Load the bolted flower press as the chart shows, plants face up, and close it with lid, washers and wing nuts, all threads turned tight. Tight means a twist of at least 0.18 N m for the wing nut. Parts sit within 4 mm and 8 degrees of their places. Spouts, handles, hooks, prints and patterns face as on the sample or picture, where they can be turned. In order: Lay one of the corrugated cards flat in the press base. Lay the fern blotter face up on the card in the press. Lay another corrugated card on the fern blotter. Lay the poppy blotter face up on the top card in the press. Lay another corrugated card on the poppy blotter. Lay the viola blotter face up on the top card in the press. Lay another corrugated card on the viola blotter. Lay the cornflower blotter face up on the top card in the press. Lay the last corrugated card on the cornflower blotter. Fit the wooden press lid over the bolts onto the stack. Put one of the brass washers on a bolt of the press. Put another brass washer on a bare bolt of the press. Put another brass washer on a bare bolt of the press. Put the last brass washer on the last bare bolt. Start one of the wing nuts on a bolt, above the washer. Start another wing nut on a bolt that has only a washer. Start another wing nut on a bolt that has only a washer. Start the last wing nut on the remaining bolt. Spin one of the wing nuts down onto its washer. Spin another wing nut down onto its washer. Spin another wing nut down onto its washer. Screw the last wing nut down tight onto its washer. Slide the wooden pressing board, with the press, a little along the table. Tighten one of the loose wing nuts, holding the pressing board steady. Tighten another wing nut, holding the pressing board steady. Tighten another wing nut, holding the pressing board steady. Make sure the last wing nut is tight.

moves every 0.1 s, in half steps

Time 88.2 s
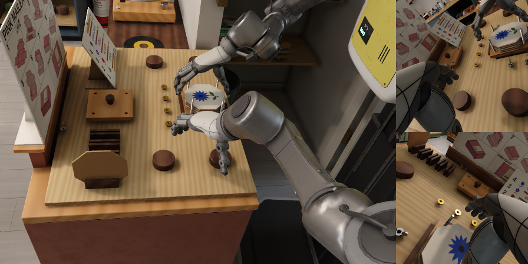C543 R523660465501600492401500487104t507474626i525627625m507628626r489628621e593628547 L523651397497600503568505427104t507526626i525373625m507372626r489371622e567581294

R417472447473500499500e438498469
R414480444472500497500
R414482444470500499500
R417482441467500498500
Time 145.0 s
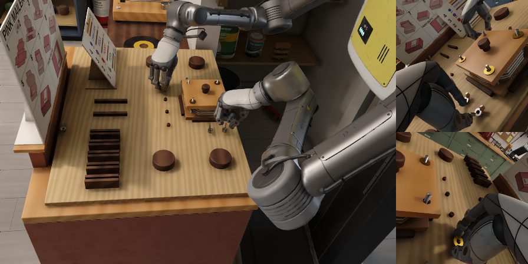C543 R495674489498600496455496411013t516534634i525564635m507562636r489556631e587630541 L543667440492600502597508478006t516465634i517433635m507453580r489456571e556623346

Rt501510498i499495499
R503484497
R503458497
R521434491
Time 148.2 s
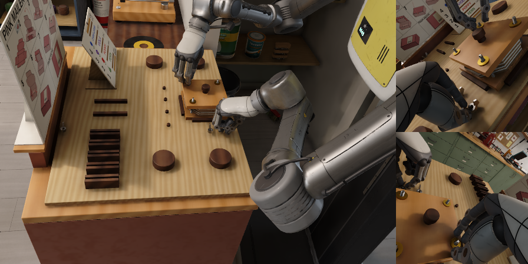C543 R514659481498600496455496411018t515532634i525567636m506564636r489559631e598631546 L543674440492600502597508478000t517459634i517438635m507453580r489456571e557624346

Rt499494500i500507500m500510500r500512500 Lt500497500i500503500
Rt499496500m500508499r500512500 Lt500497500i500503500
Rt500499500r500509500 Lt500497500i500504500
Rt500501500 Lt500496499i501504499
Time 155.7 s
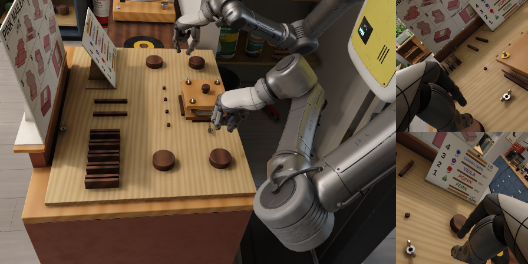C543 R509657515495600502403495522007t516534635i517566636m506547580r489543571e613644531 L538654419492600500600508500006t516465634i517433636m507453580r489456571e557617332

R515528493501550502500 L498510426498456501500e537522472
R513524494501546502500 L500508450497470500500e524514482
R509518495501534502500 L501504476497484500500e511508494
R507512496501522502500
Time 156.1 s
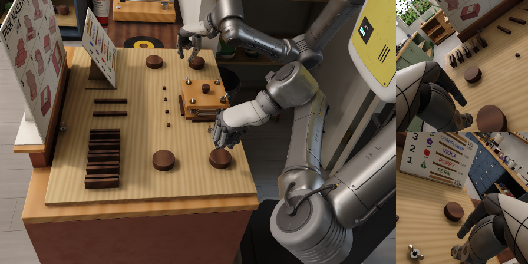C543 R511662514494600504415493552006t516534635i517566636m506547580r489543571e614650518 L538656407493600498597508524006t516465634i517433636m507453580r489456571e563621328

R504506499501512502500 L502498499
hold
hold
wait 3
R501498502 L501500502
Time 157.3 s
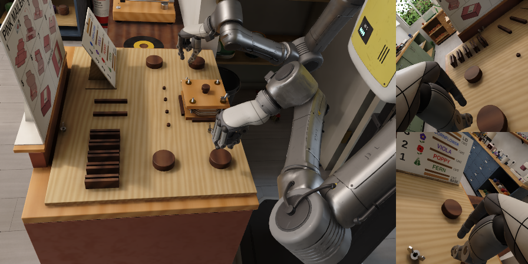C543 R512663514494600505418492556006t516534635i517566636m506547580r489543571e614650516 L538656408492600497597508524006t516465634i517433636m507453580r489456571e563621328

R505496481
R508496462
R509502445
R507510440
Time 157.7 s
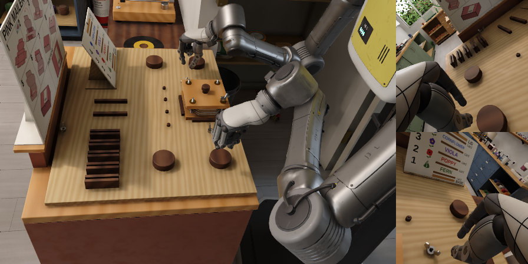C543 R513663506493600505418492556006t516534635i517566636m506547580r489543571e614652512 L538656408492600497597508524006t516465634i517433636m507453580r489456571e563621328

R505520459
R503524485
R502516496
hold
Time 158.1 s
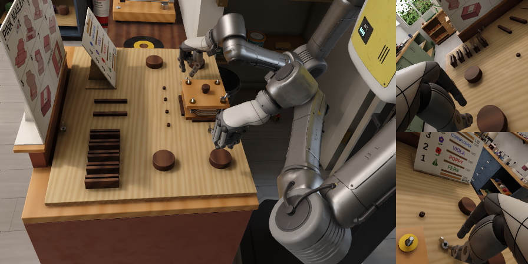C543 R513667502494600505418492556006t516534635i517566636m506547580r489543571e615653508 L538656408492600497597508524006t516465634i517433636m507453580r489456571e563621328

hold
hold
R502504499500508500500
R502510499500516500500
R502520499500514500500
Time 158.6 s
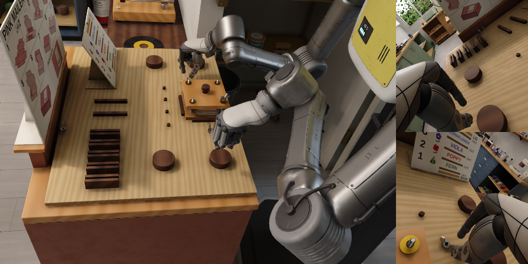C543 R513668502494600505421492561006t516534635i517566636m506547580r489543571e615653506 L538656408492600497597508524006t516465634i517433636m507453580r489456571e563621328

R500526500500508500500e501502494
R501524502500504500500e503500503
R501516502
hold
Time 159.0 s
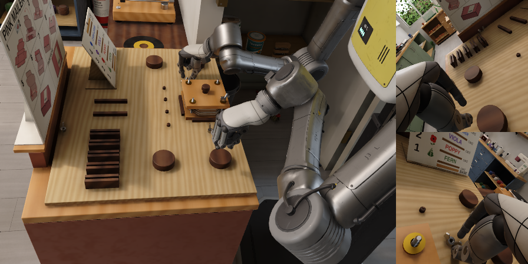C543 R513674502494600505424492564006t516534635i517566636m506547580r489543571e616654505 L538656408492600497597508524006t516465634i517433636m507453580r489456571e563621328

hold
hold
Rt501505500i501495500
Rt501506500i501494500
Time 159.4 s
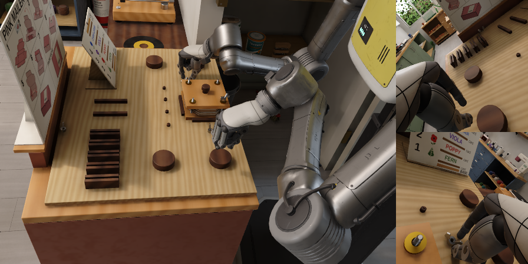C543 R513674502494600505424492564005t516535635i517565636m506547580r489543571e616654505 L538656407492600497597508524006t516465634i517433636m507453580r489456571e563621328

Rt501506500i500493500
Rt501506500i500493500
Rt501505500i501494500
hold
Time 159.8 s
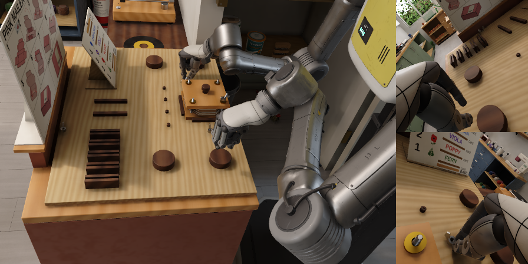C543 R513674502494600505424492564000t517542635i518558636m506547580r489543571e616654505 L538656407492600497597508524006t516465634i517433636m507453580r489456571e563621328

Rt501508497i502490497m500500499r500500499
Rt502515493i503484493m500500496r500500497
Rt502521491i503480491
Rt501515494i501487494m501500497r500500497
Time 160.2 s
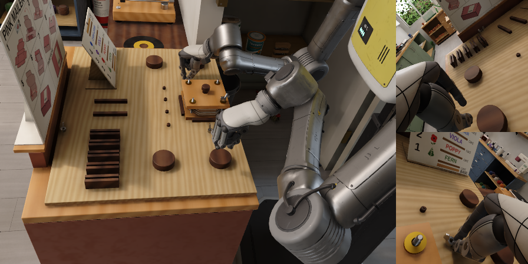C543 R513674502494600505424492564000t517543634i520556636m506547577r489544569e616654505 L538656407492600497597508524006t516465634i517433636m507453580r489456571e563621328

Rt501509497i499492497m501500497r500500497
Rt501509497m500500497r500500497
R503486500t501509497m500500497r500501497
R504464499t501508497m500500497r500501497
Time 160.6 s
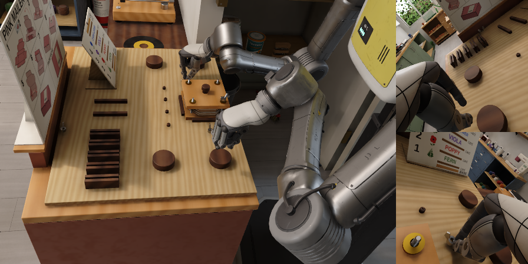C543 R513673502494600505424492564000t517543634i518557636m507547573r489544565e616654505 L538656407492600497597508524006t516465634i517433636m507453580r489456571e563621328

R506444495500492500500
R512434490500476500500t501509497m500500497r500501497
R517442486500458500500
R520464486500446500500t501510497i502490496m500501497r500501498e521484569
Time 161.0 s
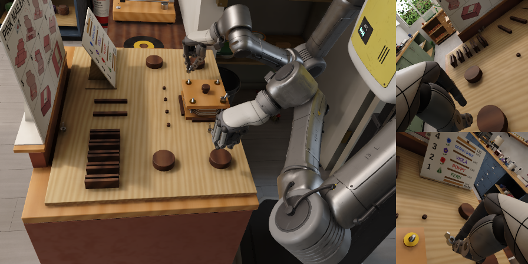C543 R516660499493600504411492546000t517542634i518557636m507547570r489545561e615653510 L538656407492600497597508524006t516465634i517433636m507453580r489456571e563621328

R520482486500440500500t501512496i502488495r500501499
R520490486500436500500t502514495i503486494r500501499
R518490485497436500500t502516494i503485494
R520490483497436500500t502518493i503483493
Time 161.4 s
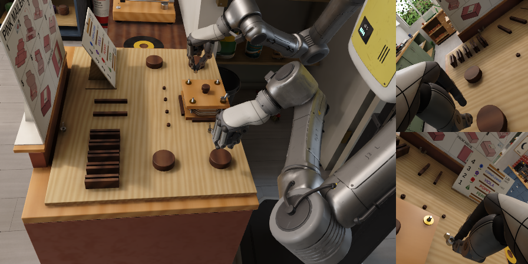C543 R520657496492600501400492500000t517543634i520556636m507548568r489546560e620647527 L538656408492600497597508524006t516465634i517433636m507453580r489456571e563621328

R520490483498438501500t502520493i502481492
R518490485498438501500t503519493
R518490485497436500500t503518493i500480491
R518490485499436498500t503519492
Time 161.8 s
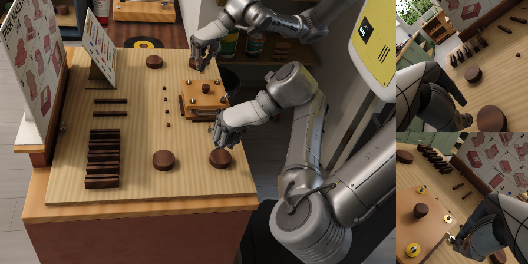C543 R523655493493600498411492455000t517543634i518557636m507548568r489546560e622637545 L538656408492600497597508524006t516465634i517433636m507453580r489456571e563621328

R518490485499438498500
R518490485497438500500
R518488485497438500500
R518488485499436498500e457436551
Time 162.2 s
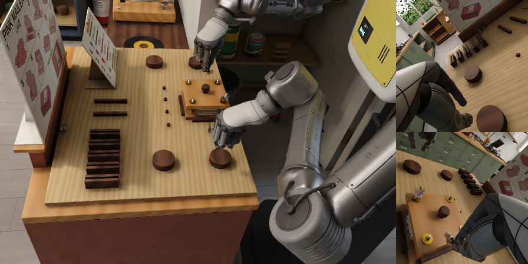C543 R527653489495600495441493419000t517543634i518557636m507548568r489546560e616622560 L538656408492600497597508524006t516465634i517433636m507453580r489456571e563621328

R518488485499436498500
R517490483499438498500
R517490483499438498500
R517490483499438498500
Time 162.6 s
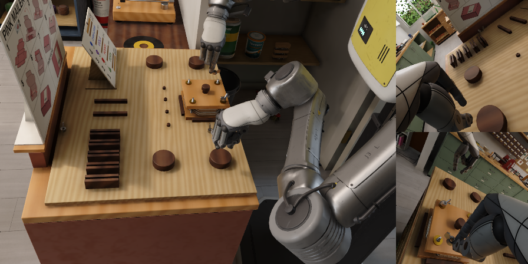C543 R531652486498600493485493401000t517543634i518557636m507548568r489546560e605611566 L538656408492600497597508524006t516465634i517433636m507453580r489456571e563621328

R516492484499440498500e439482496
R516496484499442498500
R514504486499454498500
R508516491500470497500
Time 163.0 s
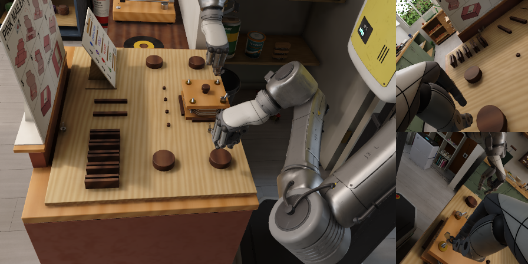C543 R534652483501600492522492403000t517543634i518557636m507548568r489546560e594608565 L538656408492600497597508524006t516465634i517433636m507453580r489456571e563621328

R506516495500484497500t503516494i503483493
R503506497t502510497i502489496
R502500499t502508498i502491497
hold
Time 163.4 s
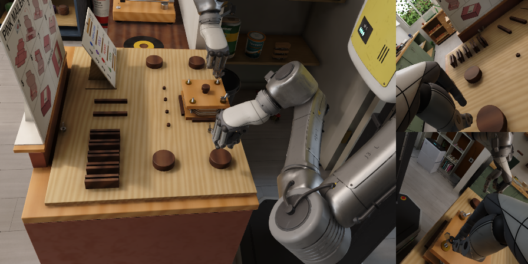C543 R535654483502600492526492404000t517543634i518557636m507548568r489546560e592609564 L538656408492600497597508524006t516465634i517433636m507453580r489456571e563621328

Rt502509497
hold
hold
hold
R502498496
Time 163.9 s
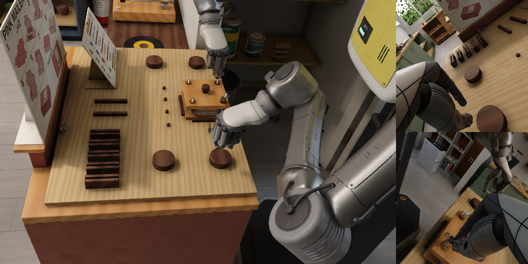C543 R535654483502600492526492404000t517543634i519557636m507548568r489546560e592609564 L538656408492600497597508524006t516465634i517433636m507453580r489456571e563621328

hold
hold
hold
R502498499500500503500
R502498499498500510500
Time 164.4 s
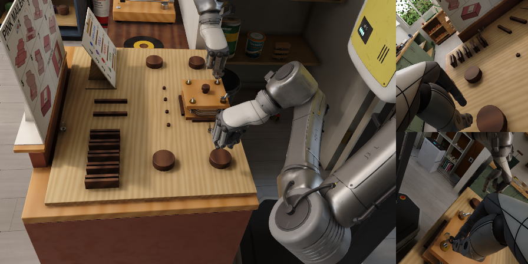C543 R534654483500600492526492404000t517543634i519557636m507548568r489546560e592609563 L538656408492600497597508524006t516465634i517433636m507453580r489456571e563621328

R503500497498500510500
R503502497498500507500
R502506499
R502510499
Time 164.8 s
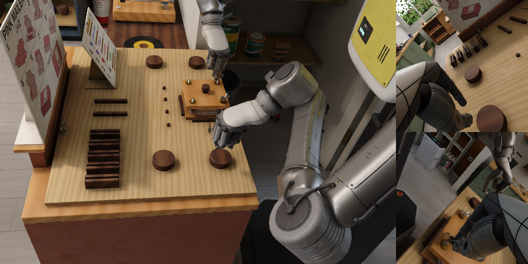C543 R534655483496599491527492404000t517543634i519557636m507548568r489546560e594610564 L538656408492600497597508524006t516465634i517433636m507453580r489456571e563621328

R503510497t503508497
R503508497t503508497
R502506499t503509497
Rt503509497
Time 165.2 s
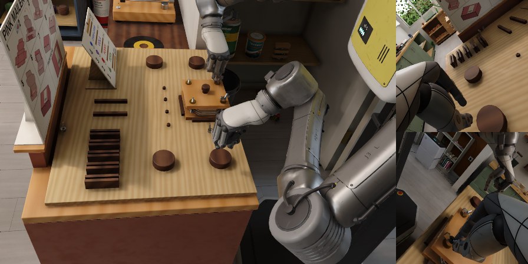C543 R535657483496599490527492404000t517542634i519557636m507548568r489546560e595611564 L538656408492600497597508524006t516465634i517433636m507453580r489456571e563621328

R502500499t503509497
Rt504509497
Rt504509497
Rt502506498i500493497
Rt501501500i500498500
Rt500499500i500501500
hold
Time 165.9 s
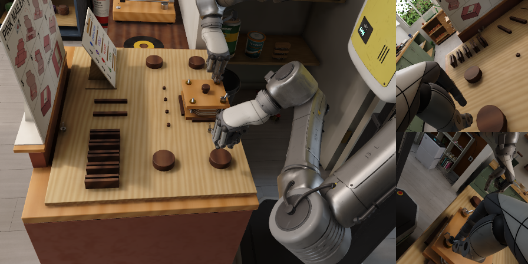C543 R535658483496599490527492404000t517542634i518558636m507548568r489546560e595611563 L538656408492600497597508524006t516465634i517433636m507453580r489456571e563621328

Rt500499500i500501500
Ri500501500
Rt499497500i500504500
Rt499493500i499508499m500500502r500498504
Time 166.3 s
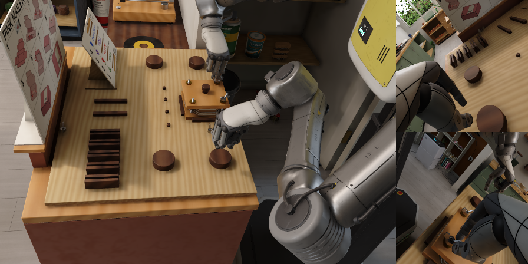C543 R534658483496599491527492404000t517539634i518561636m507548568r489546560e595611563 L538656408492600497597508524006t516465634i517433636m507453580r489456571e563621328

Rm500499508r500499506
Rt500497500m500500506r500499506
Rm500500503r500499506
Ri499500500m500499504r500499505
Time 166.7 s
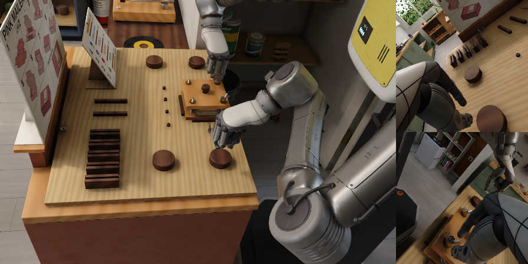C543 R534658483496599491527492404007t516535634i517567635m507548574r489544569e595611563 L538656408492600497597508524006t516465634i517433636m507453580r489456571e563621328

R502492499r500499504 L501500504
R502468499m500499504 L499502521e474488522
R502452509500510500500 L499506543e441462544
R497456537500532497500m499501502 L496510563e431458567
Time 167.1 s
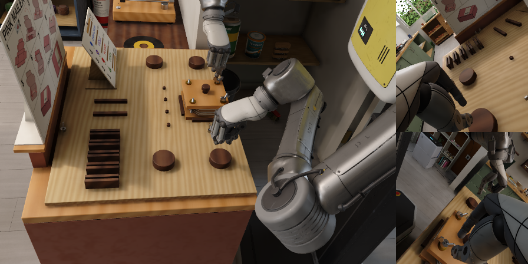C543 R534651484496600491521492402006t516535634i517567635m507546579r489544571e595608565 L537658414492600497597508524006t516465634i517433636m507453580r489456571e557618333

R494468562502552496500 L494510580e445476584
R493478570503562495500 L494510590e468496589
R493484570503564495500 L495514588e483506587
R493488570503564497500 L496524571e497512568
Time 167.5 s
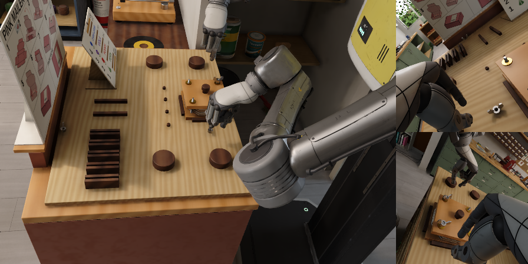C543 R532647498497600494481494402006t516535634i517567635m506547580r489544571e609601573 L535661431493600497597508524006t516465634i517433636m507453580r489456571e548616352

R492488569503564497500e567490512 L495530551503500500500e503512547
R492488569505564496500e559496505 L496528527
R491490567505564496500e551502502 L498522507
R491490565505560496500e543508498 L500512497
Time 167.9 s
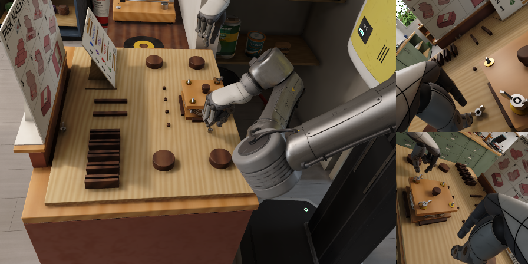C543 R529644516499600498433498426006t516535634i517567635m506547580r489544571e622599575 L534667439493600498597508524006t516465634i517433636m507453580r489456571e549618359

R493490558503552497500e533512493
R496492542503538497500
R499496527503526497500
R499498511
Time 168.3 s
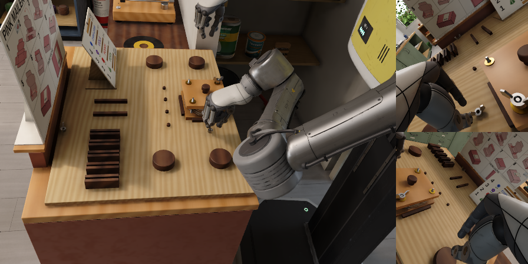C543 R528643525501600499416500446006t516535634i517567635m506547580r489544571e628600574 L534667439492600498597508524006t516465634i517433636m507453580r489456571e549618358

hold
R503498497501500502500 L502498499
R503498497
hold
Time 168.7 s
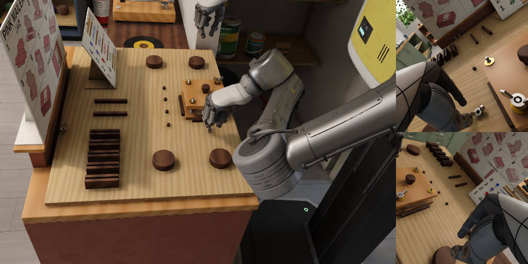C543 R528643525500600500416500446006t516535634i517567635m506547580r489544571e628601574 L534667439493600498597508524006t516465634i517433636m507453580r489456571e549618359

hold
L500508497500506500500
L499518498500512500500
L499522498
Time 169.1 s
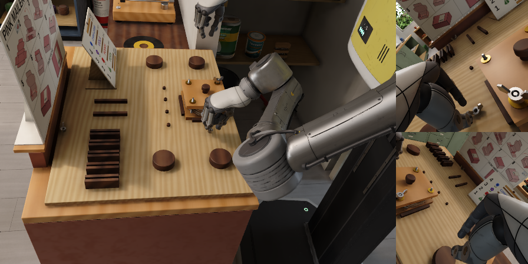C543 R528643525500600500416500446006t516535634i517567635m506547580r489544571e628601574 L533670439493600498598508519006t516465634i517433636m507453580r489456571e549617357

L500522497
L502518499
L502512499
L500506497
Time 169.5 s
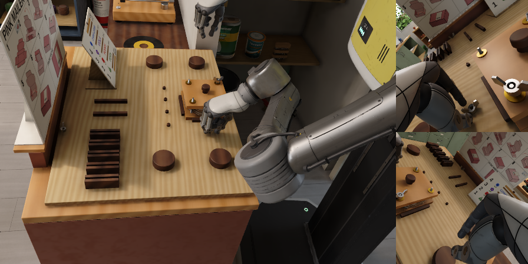C543 R528643525500600500416500446006t516535634i517567635m506547580r489544571e628601574 L533674439492600498598508519006t516465634i517433636m507453580r489456571e550619357

hold
hold
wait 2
Li500503500
Lt501496501i501506500
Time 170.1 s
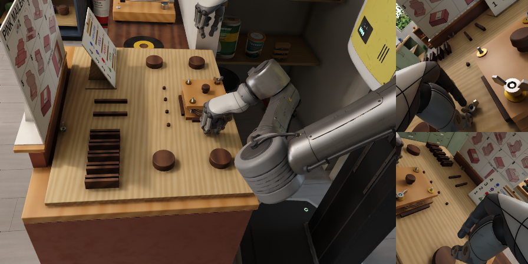C543 R528643525500600500416500446006t516535634i517567635m506547580r489544571e628601574 L533674438492600498598508519006t516465634i517434636m507453580r489456571e550619357

Li501506500
Lt501496500i501506500
Lt501494500i500506500
Lt501494500i500506500
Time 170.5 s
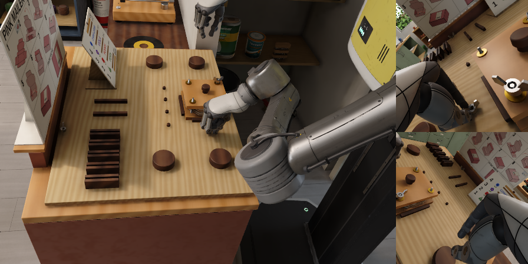C543 R528643525500600500416500446006t516535634i517567635m506547580r489544571e628601574 L533674438493600498598508519000t517459635i518441636m507453580r489456571e550619357

Lt501495500
Lt500496498i501506498
L502496499t501489495i502513495m500500498r500500498
L504480499t502482493i504520492m500500496r500500497
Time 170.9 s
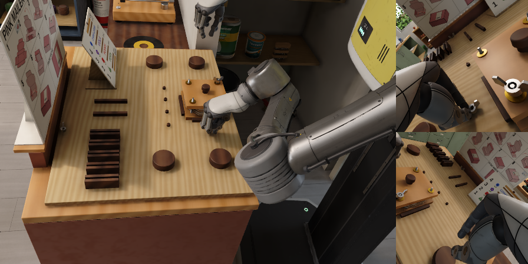C543 R528643525500600500416500446006t516535634i517567635m506547580r489544571e628601574 L533673439493600498598508519000t517458634i518444636m507453579r489456570e550619357

L504460499500502500500t501489496i502512496r500500497e486484502
L498440504500510500500t501491497i502509497m500500497r500500497e473466499
L492428512500522500500t501491497m500500497r500500497e465454495
L481440521500538500500t501491497m500500497r500500497e461442488
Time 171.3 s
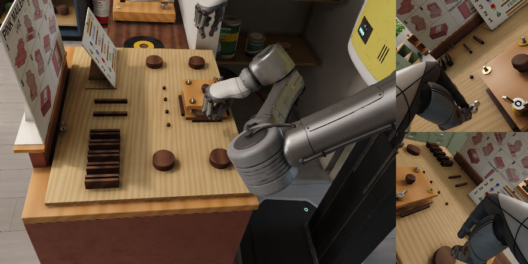C543 R528643525500600500416500446006t516535634i517567635m506547580r489544571e628601574 L532660441492600499599508507000t517458634i518444636m507453574r489456566e545612356

L470460530500552500500t501491497m500500497r500499497e461434478
L466472531500556500500t501488496i501512496m500500497r500499497e464430473
L464476532500558500500t501486496i501514495m500500497r500499497e469430472
L466476534503558500500t502485495i503516494m500500497r500499497e473432473
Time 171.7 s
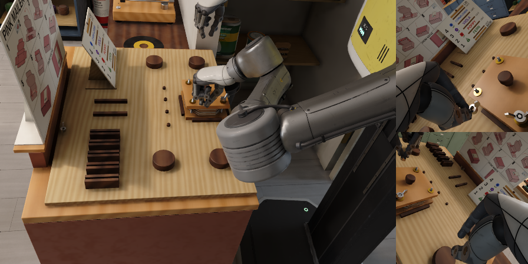C543 R528643525500600500416500446006t516535634i517567635m506547580r489544571e628601574 L525655447492600501595507471000t517458634i518444636m507453571r489455563e537598352

L467478532503558500500t502482493i503517493m500499497
L467484530502554499500t502480492i503519492r500499498
L469490526503548500500t502479492i502520491
L479504515503534500500t502480492
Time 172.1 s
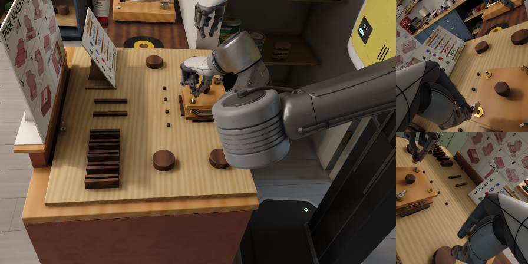C543 R528643525500600500416500446006t516535634i517567635m506547580r489544571e628601574 L517652455493600504575508434000t517458634i518444636m507452568r489454560e533586348

L489516506502518499500t502480492
L497512503502508499500t502480492
Lt502486495i502514495
L502498499501500502500t501491497i501509497
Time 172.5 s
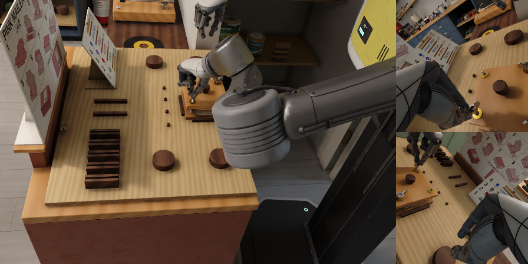C543 R528643525500600500416500446006t516535634i517567635m506547580r489544571e628601574 L516654455495600505571507430000t517458634i518444636m507452568r489454560e533586348

Lt501491497
hold
hold
L499498496503500497500
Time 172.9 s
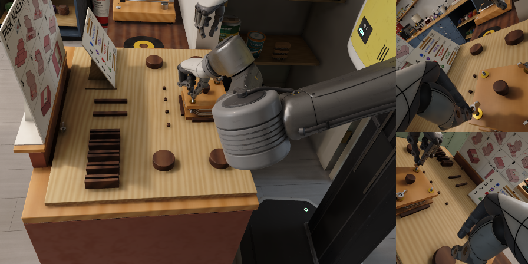C543 R528643525500600500416500446006t516535634i517567635m506547580r489544571e628601574 L516654455494600506571508430000t517459634i518444636m507452568r489454560e533586348

L498498494506500495500
L498502494506500495500e502500490
L500506497e500500497
L502508499
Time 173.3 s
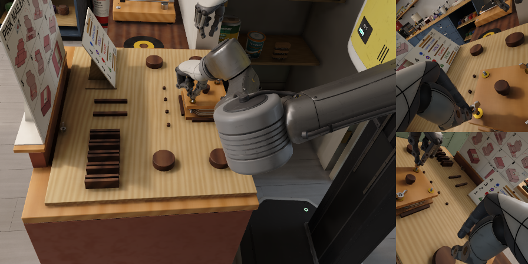C543 R528643525500600500416500446006t516535634i517567635m506547580r489544571e628601574 L515655455497600509571508430000t517459634i518444636m507452568r489454560e534586346

L502510499
L503510497
L503508497
L503504497
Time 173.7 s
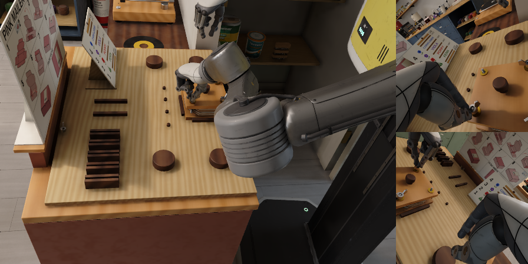C543 R528643525500600500416500446006t516535634i517567635m506547580r489544571e628601574 L515657455497600509571508430000t517459634i518444636m507452568r489454560e535588346

hold
Lt502489496
Li502508497
Lt501491497i501507497
Lt500496499i500503499
Lt500501500i500499500
hold
Li500499501
Lt500501500i499498501
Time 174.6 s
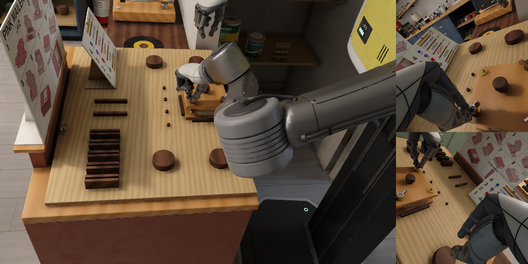C543 R528643525500600500416500446006t516535634i517567635m506547580r489544571e628601574 L515658455497600509571508430000t517460635i518443636m507452568r489454560e535588346

Lt500502500i499497500
L502498499t499505500i499493499m500501502r500501502
Lt499507500i498484500m500501506r500501506
Lt499505500i498486500m500501505r500501507
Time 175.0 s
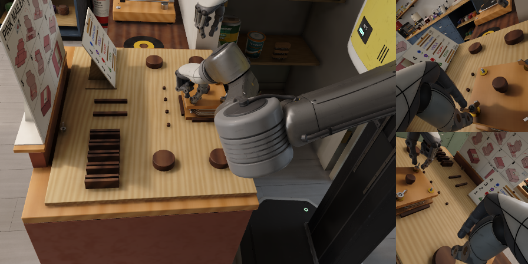C543 R528643525500600500416500446006t516535634i517567635m506547580r489544571e628601574 L515658455497600509571508430008t516466635i516432636m507453572r489455564e535588346

Lt500501500i500496500m500501507r500501506
Li500504499m500500506r500501505
Ri501500500 Lm500500505r500501504
L502482499
